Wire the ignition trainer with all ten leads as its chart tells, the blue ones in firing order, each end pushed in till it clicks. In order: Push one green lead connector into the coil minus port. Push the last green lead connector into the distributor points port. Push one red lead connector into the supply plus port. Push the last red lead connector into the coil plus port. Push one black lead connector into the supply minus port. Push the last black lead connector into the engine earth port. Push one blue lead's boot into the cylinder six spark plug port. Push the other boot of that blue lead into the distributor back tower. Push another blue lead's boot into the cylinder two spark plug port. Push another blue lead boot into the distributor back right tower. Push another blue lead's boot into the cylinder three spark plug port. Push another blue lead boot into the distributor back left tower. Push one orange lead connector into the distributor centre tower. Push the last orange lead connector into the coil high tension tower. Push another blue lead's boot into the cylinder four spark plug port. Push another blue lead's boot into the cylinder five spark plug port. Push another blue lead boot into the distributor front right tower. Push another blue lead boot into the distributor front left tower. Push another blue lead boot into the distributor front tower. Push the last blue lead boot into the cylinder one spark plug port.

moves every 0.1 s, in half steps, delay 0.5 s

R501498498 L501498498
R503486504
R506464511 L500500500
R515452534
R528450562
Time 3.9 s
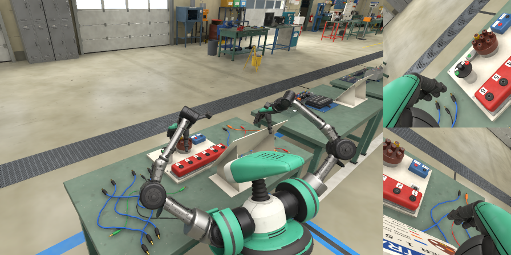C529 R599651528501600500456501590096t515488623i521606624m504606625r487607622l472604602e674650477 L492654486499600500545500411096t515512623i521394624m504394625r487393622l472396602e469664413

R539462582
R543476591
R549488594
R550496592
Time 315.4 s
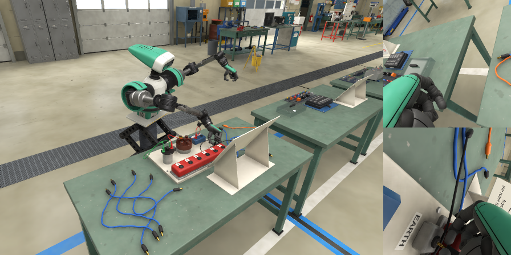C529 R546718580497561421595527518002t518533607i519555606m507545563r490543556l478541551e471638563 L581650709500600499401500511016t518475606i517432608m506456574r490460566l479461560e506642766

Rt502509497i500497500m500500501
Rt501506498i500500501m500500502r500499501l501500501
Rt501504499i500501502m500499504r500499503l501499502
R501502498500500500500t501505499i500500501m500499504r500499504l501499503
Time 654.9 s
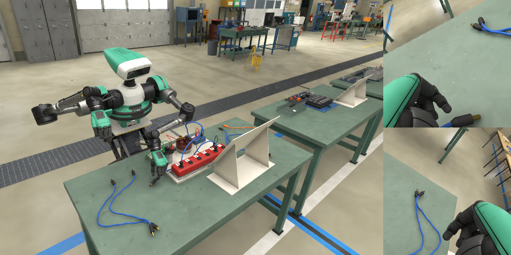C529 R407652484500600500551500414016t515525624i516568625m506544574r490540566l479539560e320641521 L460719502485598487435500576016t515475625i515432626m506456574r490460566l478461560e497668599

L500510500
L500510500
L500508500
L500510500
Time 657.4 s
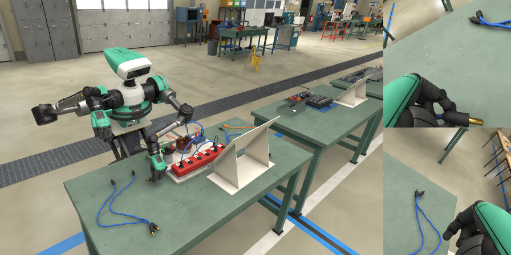C529 R407652484500600500551500414016t515525624i516568625m506544574r490540566l479539560e320641521 L459725501486598487434500575000t513459622i521450624m506456569r490460561l479461555e495670598

Lm500499498r500499499l500499499
hold
Lt503498500i499501500m500500501r500499501l500500501
Lt503506501i498491501m500500502r500501504
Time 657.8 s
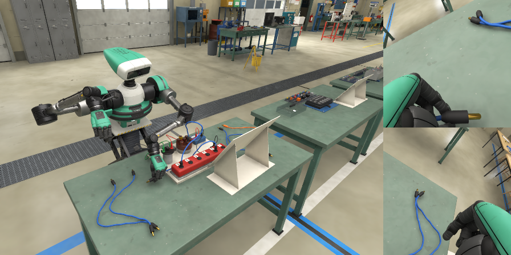C529 R407652484500600500551500414016t515525624i516568625m506544574r490540566l479539560e320641521 L459725501486598487434500575000t512460623i517450624m506456565r490459558l479460552e495670598

Lt503513502i498483502m500503508r500501508l500501505
Lt502513501i498483501m500501509
Lt500509501
Lm500499504r500500502l500500502
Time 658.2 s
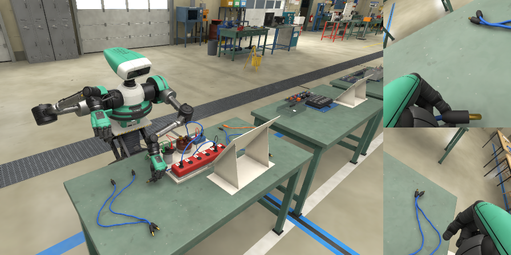C529 R407652484500600500551500414016t515525624i516568625m506544574r490540566l479539560e320641521 L459725501486598487434500575000t513460622i518450624m506455563r490458557l478459551e495670598

Lr500500502
L500498500l500500502
L500496500
L500494500
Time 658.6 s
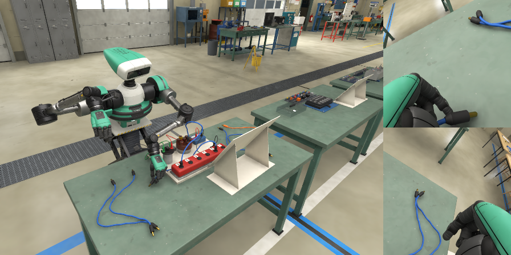C529 R407652484500600500551500414016t515525624i516568625m506544574r490540566l479539560e320641521 L459725501486598487434500575012t515472624i515434625m506457571r490459564l478460556e495670598

Ll501501501
hold
hold
L498500499
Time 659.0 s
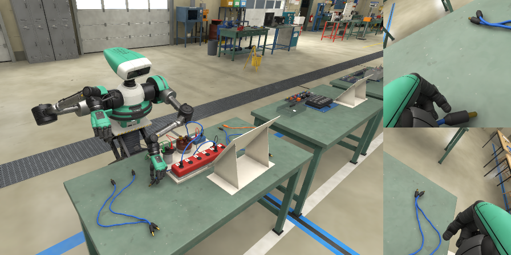C529 R407652484500600500551500414016t515525624i516568625m506544574r490540566l479539560e320641521 L459725501486598487434500575016t515475624i515431625m506456574r490459566l478460558e495670598

L496500500
L494498499
hold
L498498499
Lt500497500i500502500
Lt500495500i500505500
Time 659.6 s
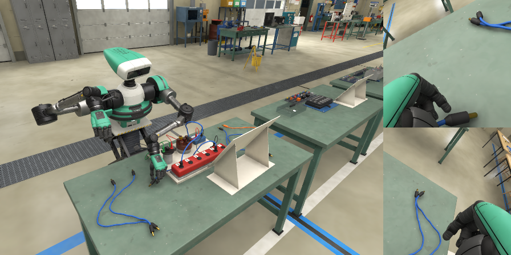C529 R407652484500600500551500414016t515525624i516568625m506544574r490540566l479539560e320641521 L459724501486598487434500575016t515475624i515431625m506456574r490459566l479461559e495670598

Lt500495500
Lt500495500i500505500
Lt500496500i500505500
Lt500496500i501505500
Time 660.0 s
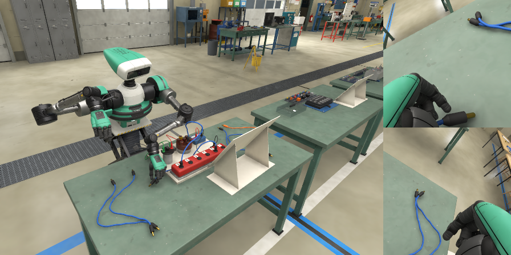C529 R407652484500600500551500414016t515525624i516568625m506544574r490540566l479539560e320641521 L458724501486598487434500575016t515475624i515431625m506456574r490459566l479461559e495670597

Lt500496500i501505500
Lt500497499i500504499
Lt501489496i502511496m500500498r500500498l500499499
Lt502481493i503518493m500500497r500500497l501500497
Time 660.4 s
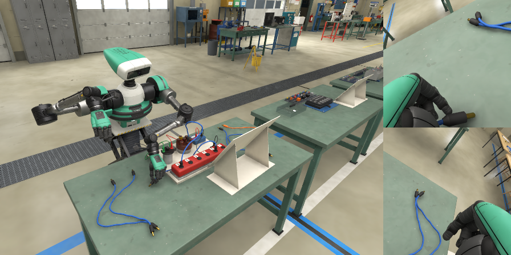C529 R407652484500600500551500414016t515525624i516568625m506544574r490540566l479539560e320641521 L458724501486598487434500575006t515468624i515438625m506456574r490459566l479461559e495670597

Lt502479492i503520492m500500497l501500497
Lt502479492i503520492m500500497r500500497l501500497
Lm500500497r500500497l500500498
Lm500500497l500500498
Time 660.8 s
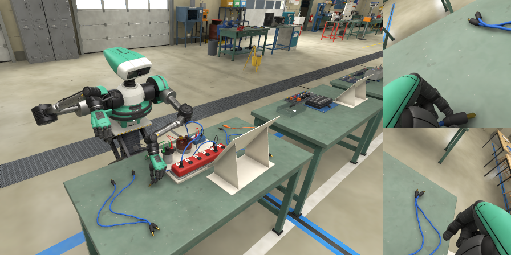C529 R407652484500600500551500414016t515525624i516568625m506544574r490540566l479539560e320641521 L458724501486598487434500575004t515467624i516440625m506456574r490459566l479461559e495670597

Lm500500497r499500497l500500498
L500498500
L501488503m500500497r500500497l500499498
L503476504
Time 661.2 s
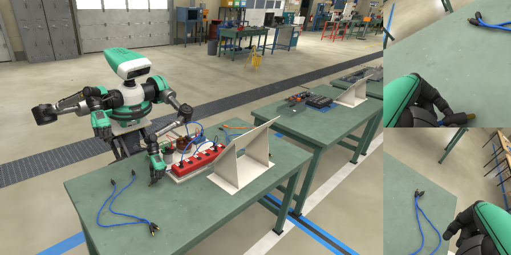C529 R407652484500600500551500414016t515525624i516568625m506544574r490540566l479539560e320641521 L458724501486598487434500575002t515466624i516441625m506456570r491460562l479461555e495670597

L503470504
L504464506m500500497r500499498l500499499
L509438513e519470507
L515410520e525456512
L516398527504502495500m500499499r499499499l500499499e524450511
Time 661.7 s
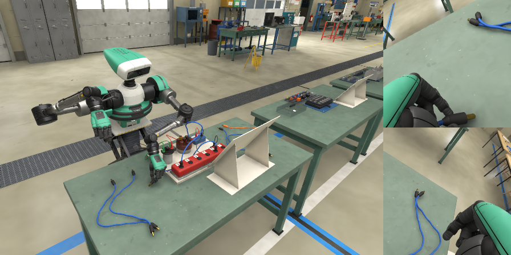C529 R407652484500600500551500414016t515525624i516568625m506544574r490540566l479539560e320641521 L458723501486598487434500575002t515465624i516441625m506456566r490460559l479460553e495669598

L517398534509502491500e517446506
L519404540514502484500e512444503
L521408545517502482500r500498499e508440502
L522416552522502477500
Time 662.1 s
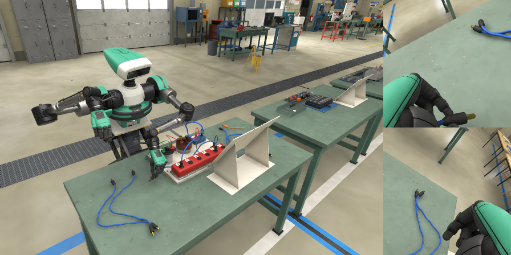C529 R407652483500600500551500414016t515525624i516568625m506544574r490540566l479539560e320641521 L460712503486598487433501575003t515465624i516441625m507456563r490459557l478459551e499663599

L524426558524502474500
L525438565525502470500
L526452572528502469500e500424513
L526466576529502467500e500402524
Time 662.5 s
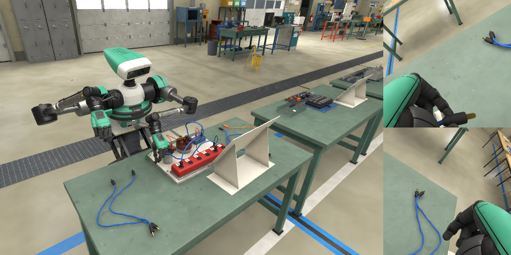C529 R407651484500600500551500414016t515525624i516568625m506544574r490540566l479539560e320641522 L464691510494600494434501575003t515465624i516441625m507455562r490458556l478458551e502651601

L528478582529502467500e499402530
L531492585529502467500e495412535
L533504584528502469500e489416537
L538516584527502471500e486420540
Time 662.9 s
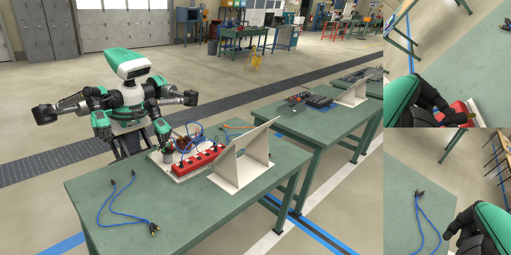C529 R407652484500600500551500414016t515525624i516568625m506544574r490540566l479539560e320641521 L470676524513599510435501576003t515465624i516441625m507455562r490457555l478458551e503639602

L540528585526502473500e480428537
L543540582524500474500e477440529
L544550576520500476500e489468519
L535554561516500481500e499498502
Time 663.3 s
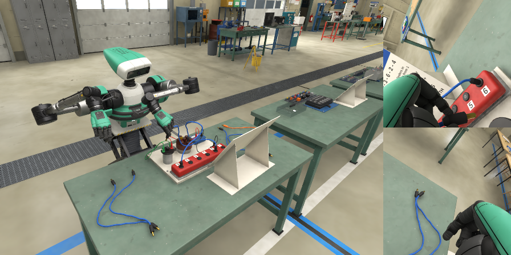C529 R407651484500600500551500414016t515525624i516568625m506544574r490540566l479539560e320641522 L477672542536589528436501577003t515465624i516441625m507455562r490457555l478458551e502619610

L528556544512500488500e504514491
L518548524507500494500
L506534510
L500520504t504480493
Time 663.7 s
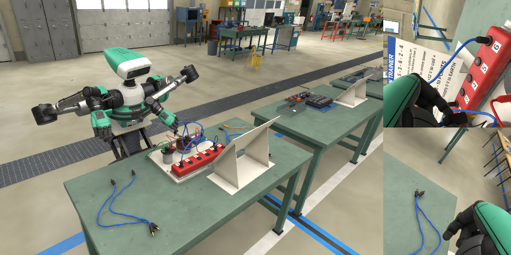C529 R407652484500600500551500414016t515525624i516568625m506544574r490540566l479539560e320641521 L486678560552574542437500577003t515465624i516441625m507455562r490457555l478458551e499608616

hold
hold
hold
L503500499
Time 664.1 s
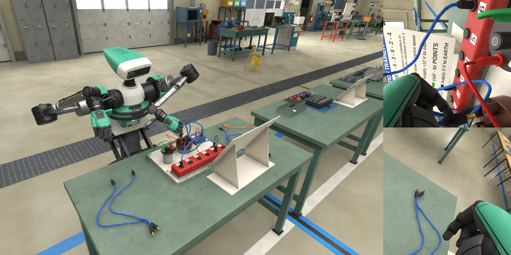C529 R407651484500600500551500414016t515525624i516568625m506544574r490540566l479539560e320641522 L491689569557567547437499578003t515465624i516441625m507455562r490457555l478458551e500611615

L506504496
L506506496502500501500
L504508497
L503508499
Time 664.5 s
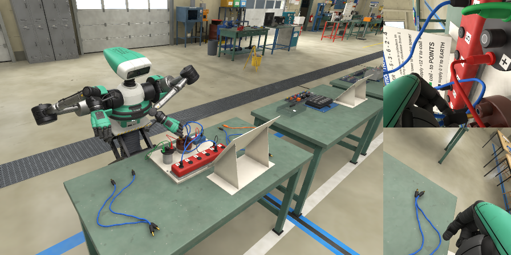C529 R407652484500600500551500414016t515525624i516568625m506544574r490540566l479539560e320641522 L491690569557567547437499578003t516466624i516441625m507455562r490457555l478458551e500611614

L503506499
L500504500
L500504500
L500506500t502480492
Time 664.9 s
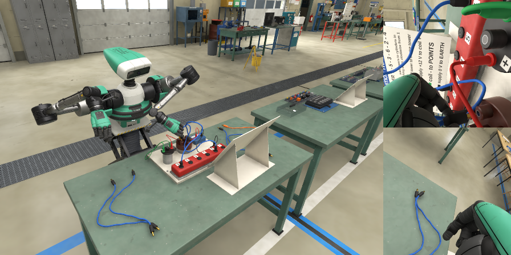C529 R407652484500600500551500414016t515525624i516568625m506544574r490540566l479539560e320641522 L492691568557567548437499578003t516466624i516441625m507455562r490457555l478458551e500612614

L500506500
L499504502
L501502503
L503502504
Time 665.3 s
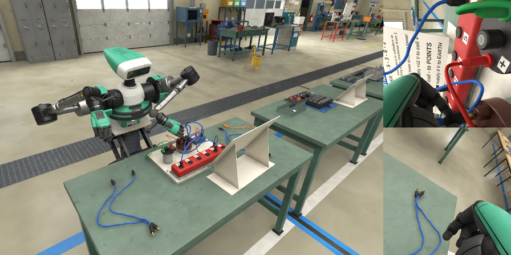C529 R407652484500600500551500414016t515525624i516568625m506544574r490540566l479539560e320641522 L493693568557567548437499578003t516466624i516441625m507455562r490457555l478458551e500612613

L503504504
L501506503
L499508502
L500510500
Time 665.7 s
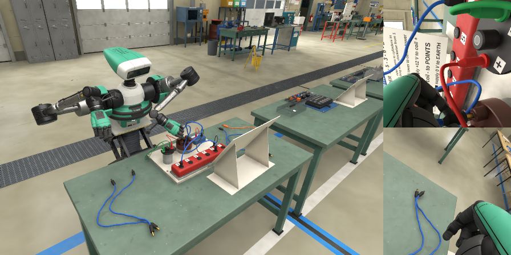C529 R407652484500600500551500414016t515525624i516568625m506544574r490540566l479539560e320641522 L492694568557567548437499578003t516465624i516441625m507455562r490457555l478458551e501613613

L502510501
L501510503
hold
hold
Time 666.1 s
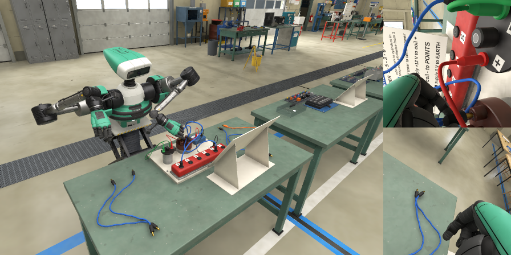C529 R407651484500600500551500414016t515525624i516568625m506544574r490540566l479539560e320641522 L493694568557567547437499578003t516465624i516441625m507455562r490457555l478458551e501613613

Lt503477491i504523490
L502504501502494501500t505467484i507533482m500500501r500500501
L502506501502486501500t505466483i506534481
L502510501502484501500t505465483i505535481
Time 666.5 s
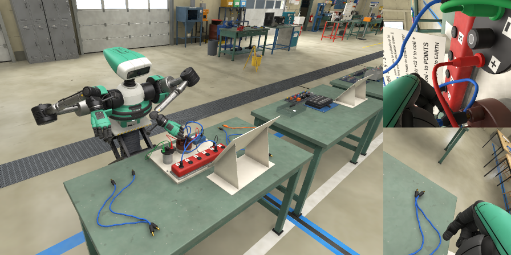C529 R407652484500600500551500414016t515525624i516568625m506544574r490540566l479539560e320641522 L493696568557567547437499578003t515465624i516441625m507455562r490457555l478458551e501614612

L502510501500484500500i506534481
L502510501500484500500
L502510501502484501500
L502512501502484501500
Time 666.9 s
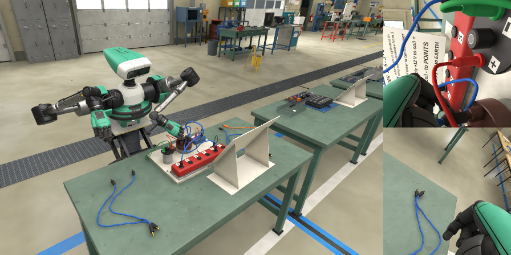C529 R407651484500600500551500414016t515525624i516568625m506544574r490540566l479539560e320641522 L493696568556567549435499576002t516465624i517441625m507455563r490457556l478458551e500615611

L504514502501482503500
L503514504501482503500e496510489
L503516504502484501500
L503516504502484501500
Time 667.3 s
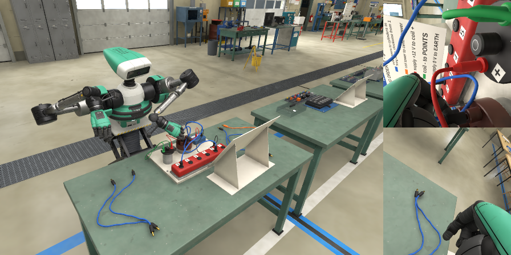C529 R407651484500600500551500414016t515525624i516568625m506544574r490540566l479539560e320641522 L493696568550567555426500567002t514465624i516441625m507455563r490457556l478458551e500617609

L501514503501484503500
L501516503501490503500t509465482m500500499r500500499
L500516504
L500518504t507465482
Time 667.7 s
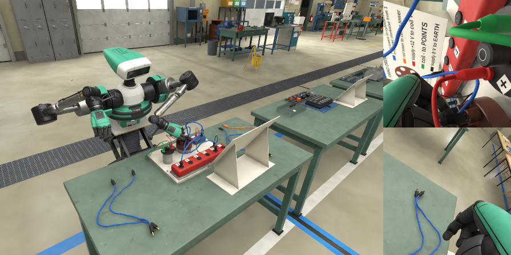C529 R407652484500600500551500414016t515525624i516568625m506544574r490540566l479539560e320641522 L493697568543567560419499559002t513465624i516441625m507455563r490457556l478458551e499618607

L500520504
hold
hold
L502506505t506472488i505528487
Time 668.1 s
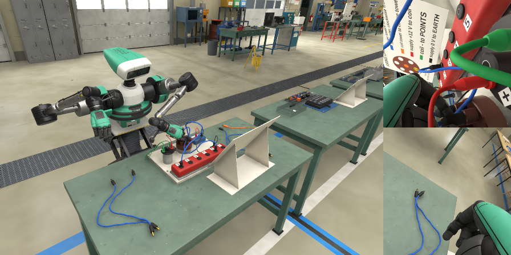C529 R407651484500600500551500414016t515525624i516568625m506544574r490540566l479539560e320641521 L493698568537567564414500550002t513465624i516441625m507455563r490457556l478458551e499620605

L499494502t503489496i502511496
L492480489t499500500i500499500
L481464471t498501500
L473434459t498501500i499499500
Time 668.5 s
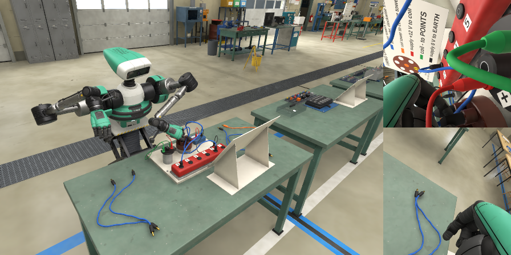C529 R407651484500600500551500414016t515525624i516568625m506544574r490540566l479539560e320641521 L493698568538567564414500550002t511465623i516441625m507455562r490457556l478458550e499620605

L473414459t500505500i499496500m500500502r500501502l500501501e460454492
L482400472t502508500i499493500m500501505r500502504l500501503e454430509
L492394485t503506500m500503506r500503505l501502506e455422525
L496394494m500500505r500502506e463434531
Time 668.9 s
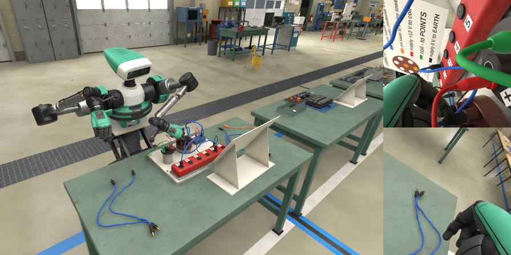C529 R408652484500600500551500414016t515525624i516568625m506544574r490540566l479539560e320641521 L492696567537567565414499550005t513467624i516440625m507455562r490457556l478458550e497619604

L498394495m500500503r500500504l500501502e473450529
L496406494503500499500m500500502r500499504l500500502e468454527
L498422495m499500502r500500502e467460522
L497444496m499500502r500500502e480476515
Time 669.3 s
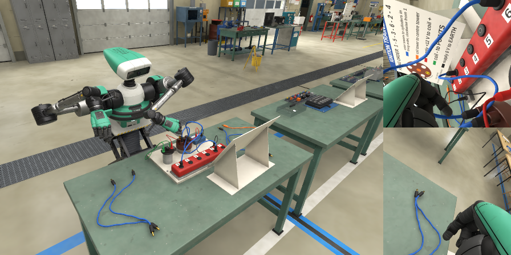C529 R407652483500600500551500414016t515525624i516568625m506544574r490540566l479539560e320641521 L487677559536567564414499550011t513472624i515435625m507456566r490458558l478459552e489606606

L499460497m500500502l500500502e491488509
L500480500m500500502r500500501
Lm500500502
Lm500500502l501500501
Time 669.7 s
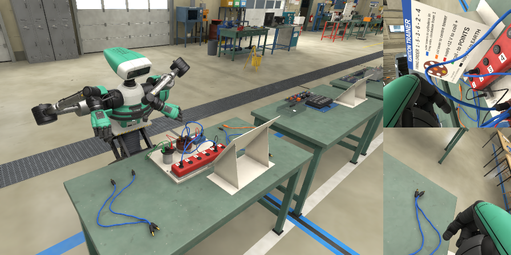C529 R407651484500600500551500414016t515525624i516568625m506544574r490540566l479539560e320641521 L487655558536567565413499550014t514473624i515433625m507457570r490459564l478461557e482596612

L500500500m500500502
hold
B500505496
B499514489
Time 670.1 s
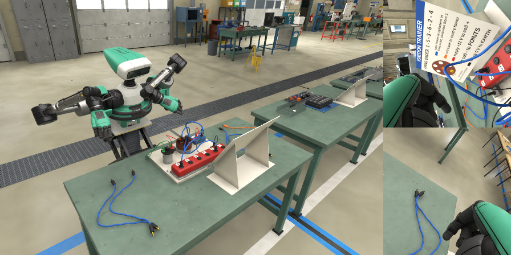C529 R407651484500600500551500414016t515525624i516568625m506544574r490540566l479539560e320641521 L486648557536567565413498550014t514473624i515433625m506457572r490459566l478461559e481594613

B498525481
B497534475
B497543468
B498550462
B498555458
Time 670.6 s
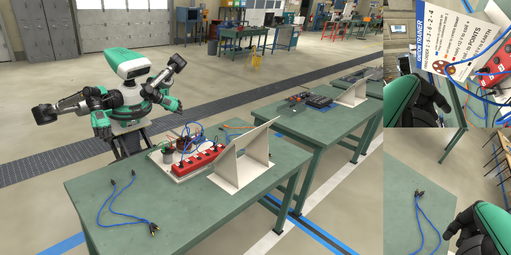C529 R407652484500600501551500414016t515525624i516568625m506544574r490540566l479539560e320641524 L486648557537566565414499551014t514473624i515433625m506457574r490459566l479461560e482594614

B497559456
B497561454
B497561453
B497559455
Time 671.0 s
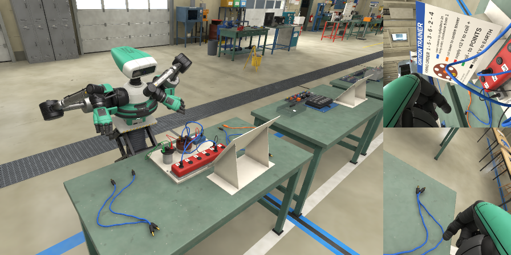C529 R407651495500600500543500410016t515525624i516568625m506544574r490540566l479539560e324641544 L492648561542567561418499558014t514473624i515433625m506457574r490459566l479461560e494594618

B497555458
B498550463
B498543468
B498534474
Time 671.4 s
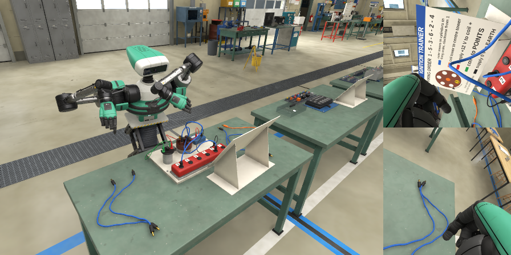C529 R409651511500600500531500405016t515525624i516568625m506544574r490540566l479539560e333641571 L502648566550567555427499568014t514473624i515433625m506457574r490459566l479461560e512594621

B498524481
B499515489
hold
hold
